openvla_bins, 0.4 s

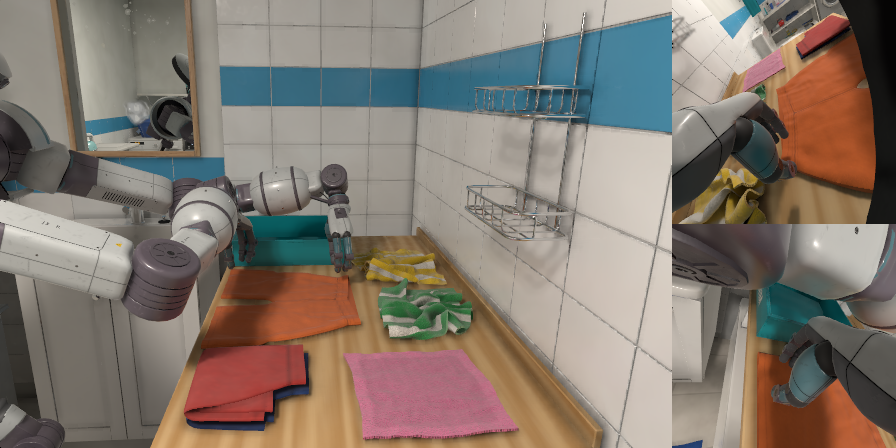R -294 105 1418, -1 97 25, 38 -23 89, 45, tips 22 25 153, 30 90 155, 6 91 154. L 4 112 1391, -1 97 26, -27 -25 93, 45, tips 22 -25 153, 30 -90 155, 6 -90 154. Base. Camera 543, 1 -96 -26

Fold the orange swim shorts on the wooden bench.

125 138 152 128 119 125 97 128 128 128 128 128 128 128 128 128 129 143 127 127 140 130 97 128 128 128 128 128 128 128 128 128 128 128 128
